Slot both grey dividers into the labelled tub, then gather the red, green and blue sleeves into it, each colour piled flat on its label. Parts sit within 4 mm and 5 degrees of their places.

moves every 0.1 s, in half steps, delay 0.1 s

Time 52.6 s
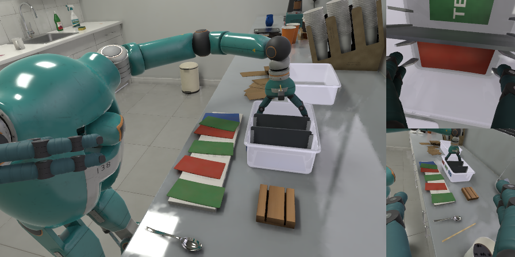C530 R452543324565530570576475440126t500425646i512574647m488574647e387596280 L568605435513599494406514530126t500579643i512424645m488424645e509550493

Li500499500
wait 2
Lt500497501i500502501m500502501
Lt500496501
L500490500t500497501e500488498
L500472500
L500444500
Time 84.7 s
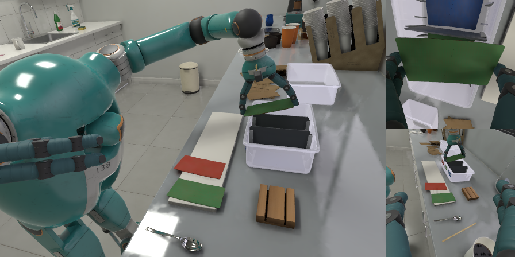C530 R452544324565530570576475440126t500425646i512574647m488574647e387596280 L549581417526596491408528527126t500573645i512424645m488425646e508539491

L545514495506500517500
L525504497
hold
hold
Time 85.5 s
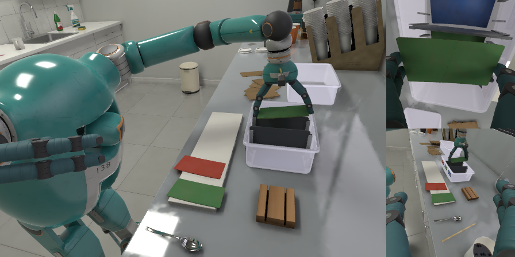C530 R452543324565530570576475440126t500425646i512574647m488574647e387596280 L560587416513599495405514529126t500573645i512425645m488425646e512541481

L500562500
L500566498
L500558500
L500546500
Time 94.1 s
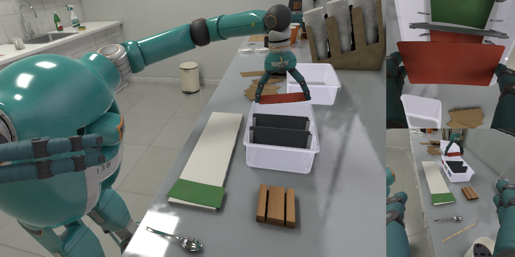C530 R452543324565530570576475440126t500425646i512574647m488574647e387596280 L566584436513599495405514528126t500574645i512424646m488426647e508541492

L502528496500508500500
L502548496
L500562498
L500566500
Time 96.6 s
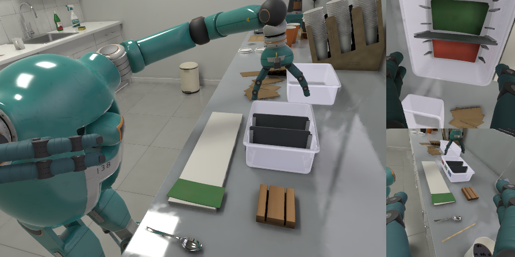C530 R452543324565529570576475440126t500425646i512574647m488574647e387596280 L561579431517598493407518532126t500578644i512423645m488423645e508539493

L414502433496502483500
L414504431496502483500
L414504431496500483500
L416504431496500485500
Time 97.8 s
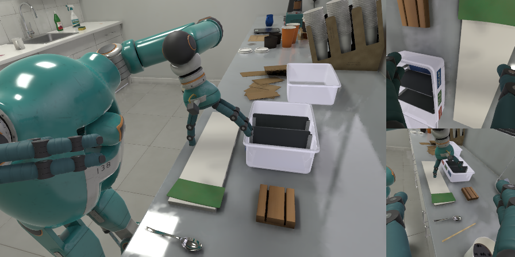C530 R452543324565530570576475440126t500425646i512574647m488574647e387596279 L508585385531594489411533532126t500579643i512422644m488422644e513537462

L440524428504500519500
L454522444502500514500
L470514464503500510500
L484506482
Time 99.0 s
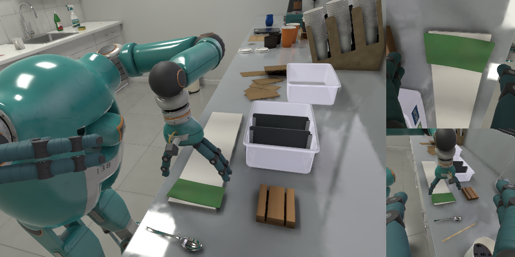C530 R452543324565530570576475440126t500425646i512574647m488574647e387596279 L493597368515599494407516534126t500579643i512422644m488422644e511545442

L500546502
L506524499502500502500
L510510497503500506500
L508510497506500515500
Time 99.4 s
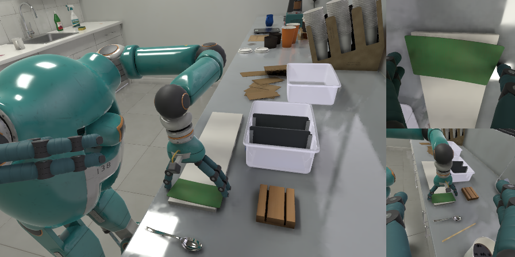C530 R452543324565530570576475440126t500425646i512574647m488574647e387596279 L493610369513599495408514536126t500579643i512422644m488422644e512551442

L502516498507500523500t500493502i500504502m500503502
L500510500506500517500t500491502i500505502m500504502
L498502500m500504502
L498498500t500499501i500499500m500505501
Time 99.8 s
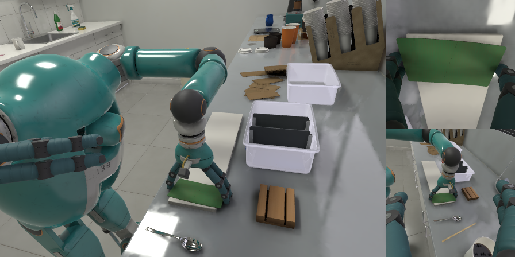C530 R452544324565530570576475440126t500425646i512574647m488574647e387596279 L494612369500600500407500537126t500574645i512424645m488424645e512554442

Lt500497502i500502501m500502501
Lt500492503i500505502m500503501
Lt500491503m500503502
Lm500505502
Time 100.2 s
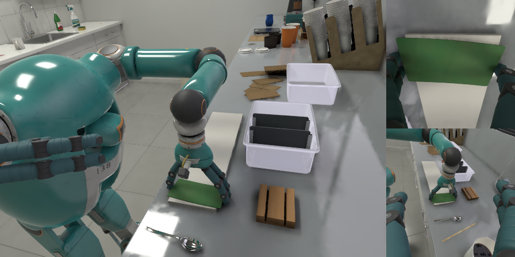C530 R452543324565530570576475440126t500425646i512574647m488574647e387596279 L494612369500600500407500537126t500573645i512424645m488425646e512554441

Lm500506502
L500496500i500506502
L500482502
L501464508498500498500
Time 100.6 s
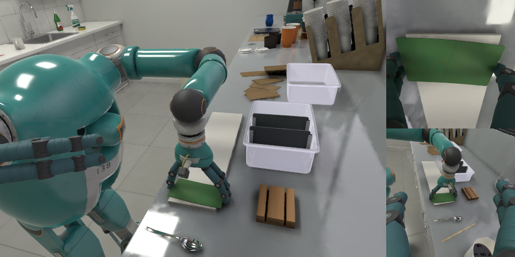C530 R452543324565530570576475440126t500425646i512574647m488574647e387596279 L494611369500600500407500537126t500573646i512424645m488425646e512554441

L505442525495498489500
L511426544494498481500
L519418555493498477500
L527422560493498477500
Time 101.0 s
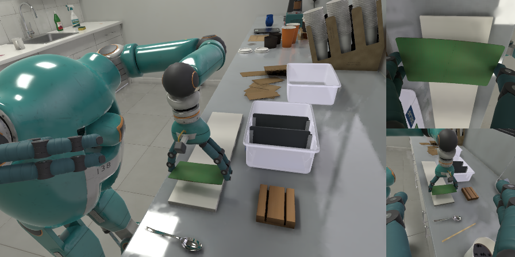C530 R452543324565529570576475440126t500425646i512574647m488574647e387596279 L496598376510599497407511536126t500573646i512424645m488425646e513547447

L545434562493498477500
L563448560494498479500
L577464560494500483500
L584474557496500485500
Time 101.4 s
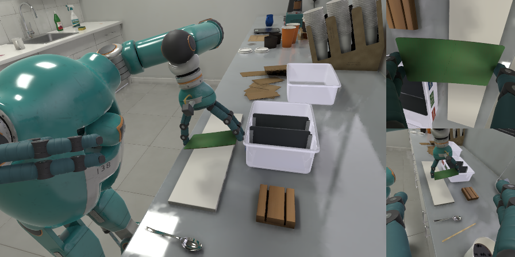C530 R452543324565529570576475440126t500425646i512574647m488574647e387596279 L507584389527596491410528533126t500573646i512424645m488425646e513538463

L586478557496498485500
L586480555496498487500e485492573
L588486553
L590494551500498500500
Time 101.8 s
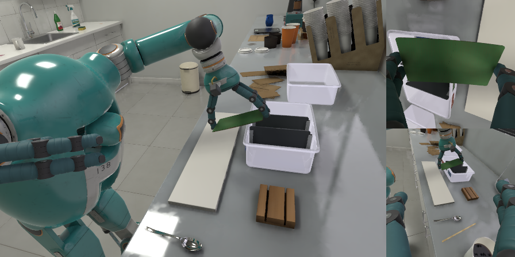C530 R452543324565529570576475440126t500425646i512574647m488574647e387596280 L527579401536592488413538531126t500573646i512424645m488425646e511536480

L595504548503496508500
L595510544504496517500
L594516542507496525500
L586520537507496527500
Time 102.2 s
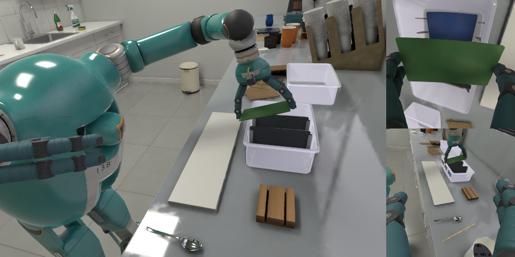C530 R452543324565530570576475440126t500425646i512574647m488574647e387596280 L547581411528596491409529530126t500573646i512424645m488425646e510538487

L565518526506496521500
L546512518504496513500
L523504509503498506500
hold
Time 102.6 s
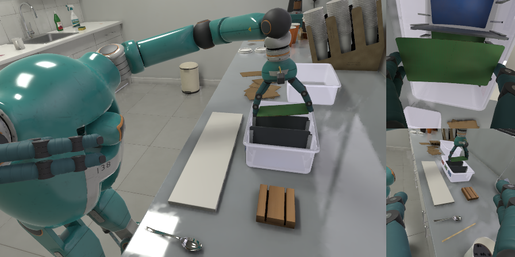C530 R452543324565530570576475440126t500425646i512574647m488574647e387596280 L560584416513599495405514528126t500573646i512424645m488425646e512541481

hold
L500514502498500498500
L500530502
L500550502498500500500t500494502
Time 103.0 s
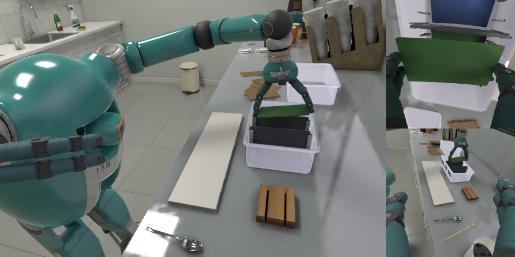C530 R452543324565530570576475440126t500425646i512574647m488574647e387596280 L560585416513599495405514528126t500573646i512424645m488425646e512541481

L500564500
L500568500
L500562500
L498548500
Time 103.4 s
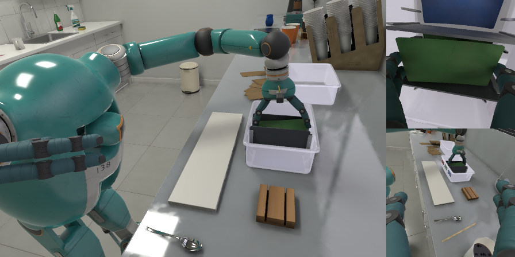C530 R452543324565530570576475440126t500425646i512574647m488574647e387596280 L560599417513599494405514528126t500573645i512424645m488425646e512547483

L498534498t500496502i500505502m500504502
L500516498t500499501i500502501m500501501
L500506500t500501500i500499500m500499500
Lt500501500i500497499m500498499
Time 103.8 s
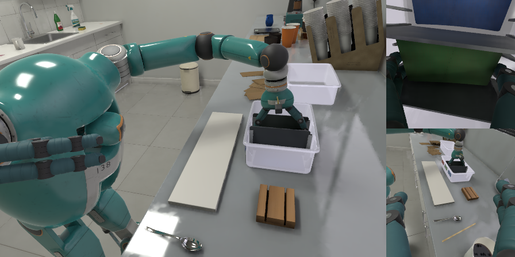C530 R452543324565530570576475440126t500425646i512574647m488574647e387596280 L560605416513599494405514528126t500574645i512424645m488425646e512551483

Lt500501500i500498499m500498499
Li500499499
Lt500502499i500501500m500498499
Li500502501m500499500
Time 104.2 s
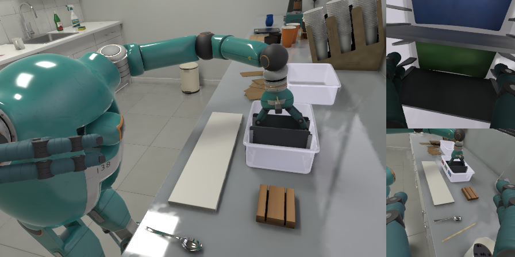C530 R452543324565530570576475440126t500425646i512574647m488574647e387596280 L560605416513599494405514528126t500576645i512422644m488423645e512551483

Lm500501500
L500496500t500499501i500503502m500504502
L500480500t500496502i500501501m500505502
L500458500t500492503i500504501m500506502
L500430500t500500499i500501501m500501501
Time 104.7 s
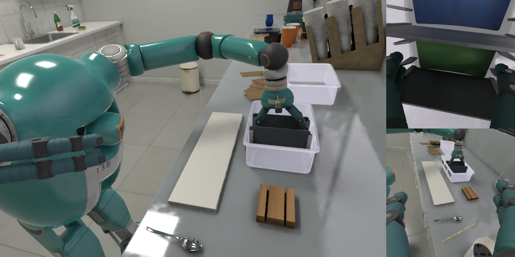C530 R452543324565530570576475440126t500425646i512574647m488574647e387596280 L560604417513599494405514528126t500575646i512424646m488425646e512550483

L498410500t500503499m500499500
L488398499500500498500
L474402499499500494500
L444422499496500485500
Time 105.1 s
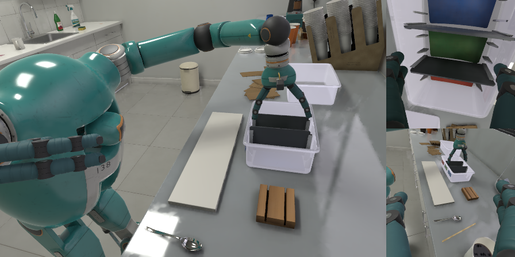C530 R452543324565530570576475440126t500425646i512574647m488574647e387596280 L559586417514599494405515528126t500575645i512425647m488426647e512542482

L413444501495502477500e475466559
L399458502493502475500e473470559
L397460500493502475500e474472547
L400462498493502475500
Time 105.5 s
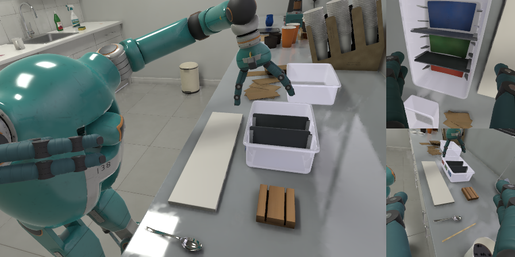C530 R452544324565530570576475440126t500425646i512574647m488574647e387596280 L545573417527596491408528528126t500576645i512425647m488426647e507534493

L405462498493502475500
L428474499494502483500
L450480500495500489500
L476492499499500496500
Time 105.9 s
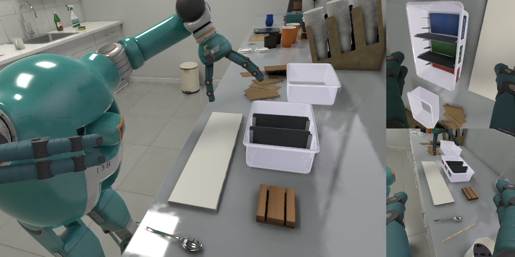C530 R452543324565529570576475440126t500425646i512574647m488574647e387596280 L523564417546588485417548527126t500576645i512425647m488426647e503529498

L494498499
hold
L500500500500500500500
hold
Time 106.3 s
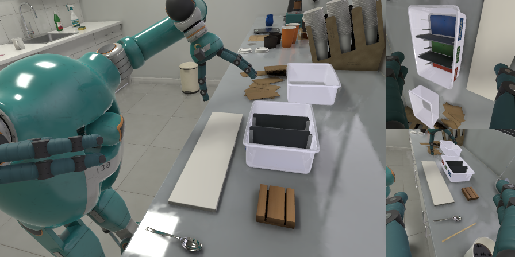C530 R452543324565530570576475440126t500425646i512574647m488574647e387596280 L520563417547587484418550527126t500576645i512425647m488426647e502528498

hold
hold
hold
hold
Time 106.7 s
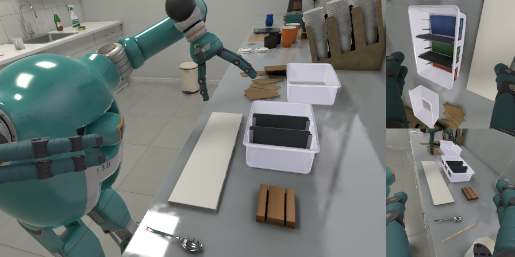C530 R452543324565530570576475440126t500425646i512574647m488574647e387596280 L520563417548587484418550527126t500576645i512425647m488426647e502528498

hold
hold
hold
hold
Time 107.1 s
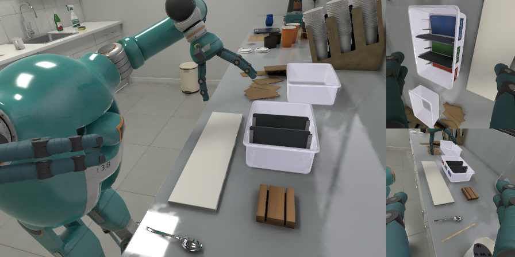C530 R452543324565530570576475440126t500425646i512574647m488574647e387596280 L520563417548587484418550527126t500576645i512425647m488426647e502528498

done
